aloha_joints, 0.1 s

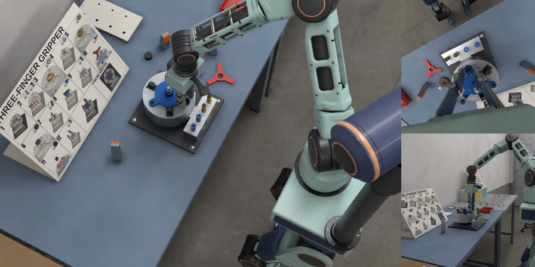R joints 54 45 61 115 -51 53 -136, 465 -54 133, 0 0 -100, 16 99 0, 25. Torso joints 410. Base. Camera 49 682 1849, 17 -35 -92, -89 -47 1
[0.946, 0.786, 1.070, 2.004, -0.898, 0.921, -2.367, 0.18, 0.410, 0.000, 0.000, 0.000]

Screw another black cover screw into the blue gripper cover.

[0.946, 0.786, 1.070, 2.005, -0.899, 0.921, -2.368, 0.00, 0.410, 0.000, 0.000, 0.000]
